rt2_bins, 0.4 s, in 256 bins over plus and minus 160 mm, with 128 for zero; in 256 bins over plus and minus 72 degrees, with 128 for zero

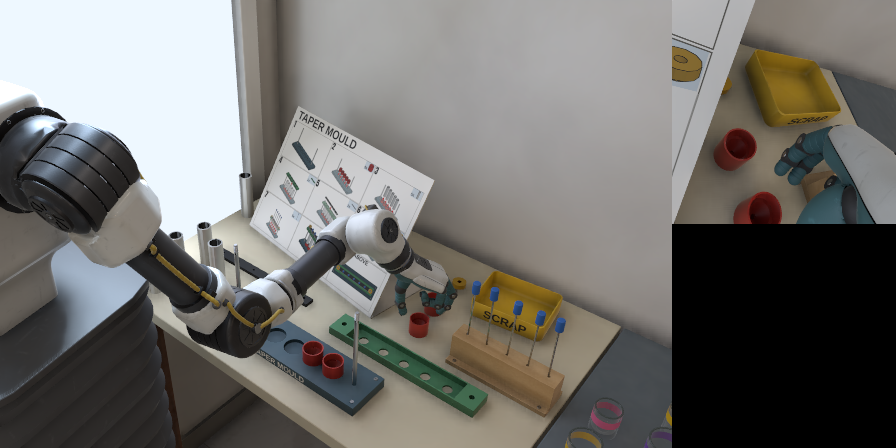R 535 -405 843, 0 0 -100, 64 -77 0, 54, tips 15 12 124, 24 81 125, 6 82 125, -10 40 66, -22 39 59. Base. Camera -439 -762 1729, 72 40 -56, 50 -87 1

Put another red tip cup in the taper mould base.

0 126 127 116 128 128 128 111 128 128 128 128 128 128 128 128 128 128 128 128 128 128 128 128 128 128
